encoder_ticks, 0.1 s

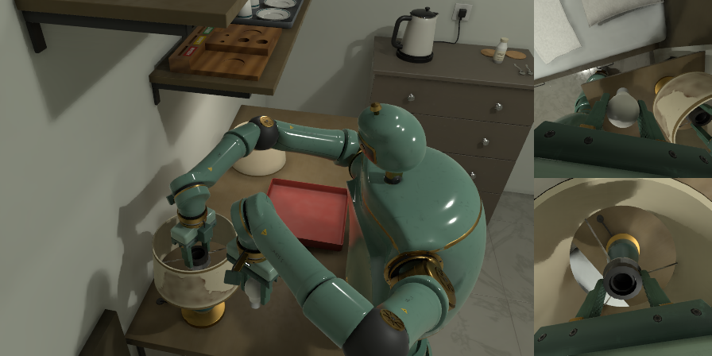R joints 119 2 -102 63 -103 107 -118, 565 11 229, 0 0 -100, -61 -80 0, 55. L joints 147 45 -111 112 160 -111 144, 427 203 325, 0 0 -100, 72 -69 0, 43. Torso joints 250. Base. Camera 450 787 1083, -6 -78 -62, -100 6 1
3404,2069,885,2764,878,3260,708,55,3722,2561,787,3322,3863,784,3683,43,250,0,0,2048

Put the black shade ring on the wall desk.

3410,2072,876,2769,891,3254,539,40,3722,2559,787,3322,3864,784,3684,36,250,0,0,2048
